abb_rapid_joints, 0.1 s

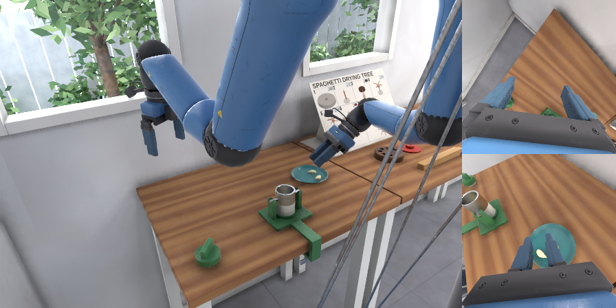R joints 38 -10 95 46 -89 83, 393 -259 76, 41 60 -69, 83 -56 0, 28. L joints -5 22 95 1 -111 -158, 572 171 231, 10 -2 -99, 28 -96 5, 94. Torso joints 768. Camera -106 493 532, 71 -56 -43, -65 -76 -7
T_ROB_R: MoveAbsJ [38.5,-10.3,94.7,46.2,-89.3,83.1], vmax, fine, tool0;
T_ROB_R: g_MoveTo 27.8;
T_ROB_L: MoveAbsJ [-4.8,22.3,95.1,1.0,-111.3,-158.5], vmax, fine, tool0;
T_ROB_L: g_MoveTo 94.0;
Set_torso [767.9];

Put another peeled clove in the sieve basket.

T_ROB_R: MoveAbsJ [42.2,-7.7,90.6,46.1,-86.7,83.0], vmax, fine, tool0;
